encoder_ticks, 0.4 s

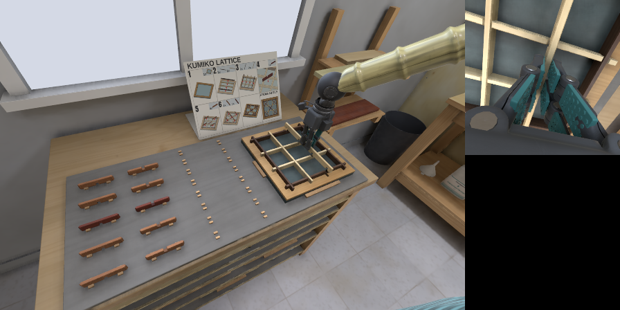R joints 153 54 1 118 -70 -51 38, 588 -481 82, 0 0 -100, -14 -99 0, 7. Torso joints 650. Base. Camera 268 131 621, 54 -43 -72, -55 -83 8
3791,2657,2062,3389,1250,1469,2478,7,650,0,0,2048

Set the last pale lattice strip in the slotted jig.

3779,2660,2062,3387,1248,1480,2478,0,650,0,0,2048
